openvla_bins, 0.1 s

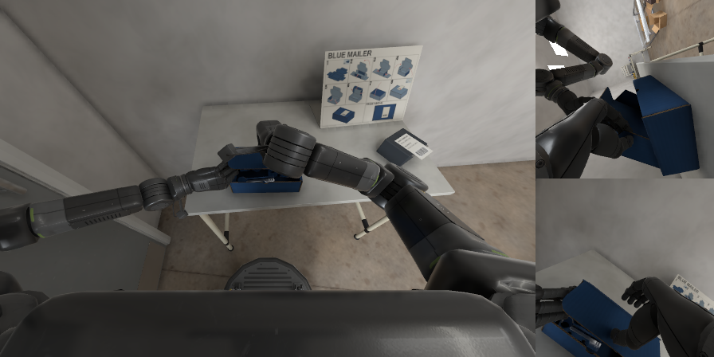R -12 -80 505, -9 32 94, -13 -94 30, 54, tips 15 13 124, 21 81 125, 4 82 125, -13 82 122, -28 83 109. L -121 -37 582, 41 -59 70, -91 -21 36, 1, tips 15 -38 124, 21 -52 125, 5 -55 124, -13 -60 121, -27 -53 109. Base. Head 0 55. Camera 588, 0 -54 -84

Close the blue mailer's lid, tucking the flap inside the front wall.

128 128 129 128 128 128 145 128 128 128 128 128 128 128 128 128 128 128 128 128 128 128 128 128 128 128 128 128 0 128 128 128 128 128 128 128 128 128 128 128 128 128 128 128 128 128 128 128 128
